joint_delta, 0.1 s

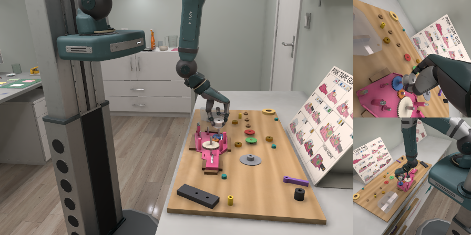R joints -16 61 125 -45 -16, 468 124 85, 8 -14 -99, 88 48 0, 12, tips 15 27 124, 15 64 125, 7 44 66. Torso joints 836. Base. Camera 771 -843 493, -41 84 -36, 90 43 -3

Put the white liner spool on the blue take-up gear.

R496508502475463488t501505499i501496499m500500501 B500500500
